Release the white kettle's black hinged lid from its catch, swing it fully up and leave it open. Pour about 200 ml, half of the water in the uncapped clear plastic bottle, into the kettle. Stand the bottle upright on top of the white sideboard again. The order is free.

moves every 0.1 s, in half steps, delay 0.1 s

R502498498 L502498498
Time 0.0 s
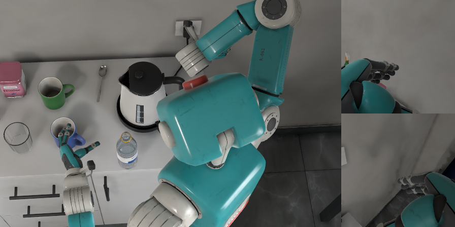C565 R537790432483579559596500528064t510492581i514569582m503570583r492570580l481569568e566735416 L464806376544528585587512452064t510508581i514431582m503430583r492430580l481431568e479803286

R502502498 L502502498
R502510498e496506498 L502510498e500512502
R502520498e494514497 L502520498e500524502
R502528498e496524496 L502530498e500536502
R502538498e494534499 L502538498e500542502
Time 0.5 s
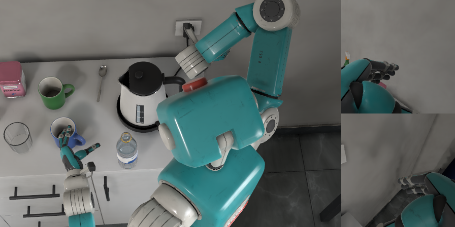C565 R537794433483579559596500528064t510492581i514569582m503570583r492570580l481569568e565738416 L464810376544528585587512452064t510508581i514431582m503430583r492430580l481431568e479807287

R502548498e492540501 L502546498e500544502
R502552498e488542503 L502552498e500544502
R504546498e492540501 L502548498e500544502
R504542498e496538498 L502540498e500544502
R502540496e496540498 L504538498e500544502
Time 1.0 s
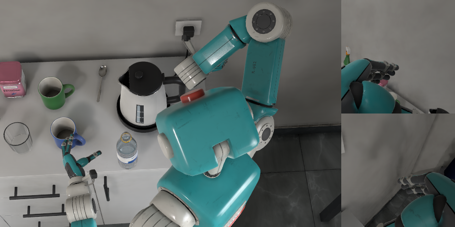C565 R537808433483579559596500528064t510492581i514569582m503570583r492570580l481569568e564749416 L463824376544528585587512452064t510508581i514431582m503430583r492430580l481431568e480819287

R502542496e496542500 L504542498e500544502
R502542498e496542500 L502544498e500544502
R502540498e498540500 L502540498e498542502
R502540498e496540500 L502540498e498542502
R502540498e496540500 L502540498e498542502
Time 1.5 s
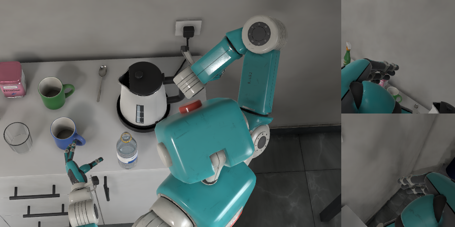C565 R537819432483579559596500528064t510492581i514569582m503570583r492570580l481569568e563760416 L464835376544528585587512452064t510508581i514431582m503430583r492430580l481431568e480831287

R502542498e496540500 L502542498e500542502
R502540498e496538498 L502538498e500542502
R502540500e494536497 L502538498e500542502
R502540500e494536497 L502540498e498542502
R502540498e494536497 L502540498e498544502
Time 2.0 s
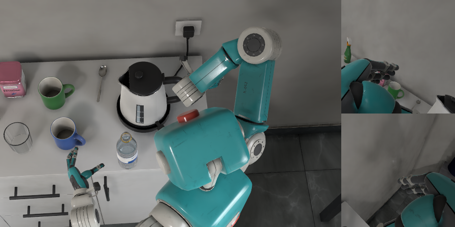C565 R537830433483579559596500528064t510492581i514569582m503570583r492570580l481569568e562770415 L464846376544528585587512452064t510508581i514431582m503430583r492430580l481431568e480842287

R502540498e494538499 L502542498e500544502
R500538498e496538498 L502540498e500542502
R500540500e496540500 L502538498e500542502
R502540500e496542500 L502538498e500544502
R502540498e496542500 L502538498e500544502
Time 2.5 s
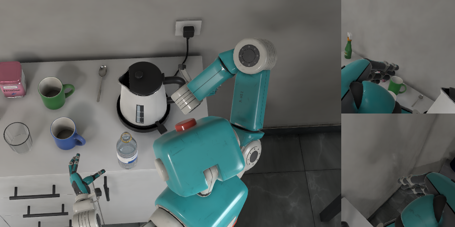C565 R537841433483579559596500528064t510492581i514569582m503570583r492570580l481569568e562780415 L464857376544528585587512452064t510508581i514431582m503430583r492430580l481431568e481853287

R502536498498500498500e500540500 L502534498e500544502
R502528498e504534498 L502526498e498540504
R502516498500500500500e502522498 L502514498e498526504
hold
hold
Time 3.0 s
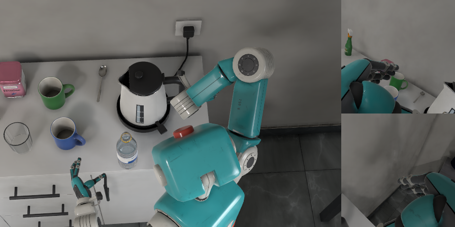C565 R537846433483579559596500528064t510492581i514569582m503570583r492570580l481569568e563787414 L464861376544528585587512452064t510508581i514431582m503430583r492430580l481431568e481861287

hold
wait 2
Ri499500500m500494500r500498500
Ri498500500m500477495r500485499l501492503
Ri497500500m501464481r501462487l503472502 L502500498
Ri497500500m501468470r501461471l505459487
